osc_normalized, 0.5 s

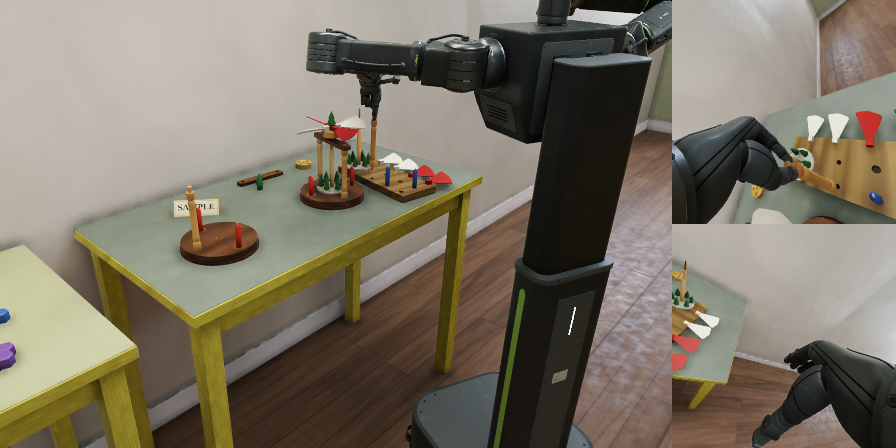R 371 -252 1260, 0 0 -100, 99 -10 0, 81, tips 13 -10 103, 18 89 104, 3 90 105, -11 90 102, -24 88 86. L 558 166 1082, 0 0 -100, -86 51 0, 1, tips 12 -29 105, 13 -47 106, 5 -37 56, -8 -35 51, -18 -34 46. Base. Camera -931 929 1521, 83 -35 -44, -39 -92 0

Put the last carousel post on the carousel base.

[0.000, 0.000, 0.000, 0.000, 0.000, 0.000, -1.00, 0.000, 0.000, 0.000, 0.000, 0.000, 0.000, 0.000, 0.000, 0.000, 0.000, 0.000, 0.000, 0.000, 0.000, 0.000, -0.604, 0.226, 0.180, -0.008, -0.007, -0.169, 1.00, 0.000, 0.000, 0.000, 0.000, 0.000, 0.000, 0.000, 0.000, 0.000, 0.000, 0.000, 0.000, 0.000, 0.000, 0.000, 0.000, 0.000, 0.000]
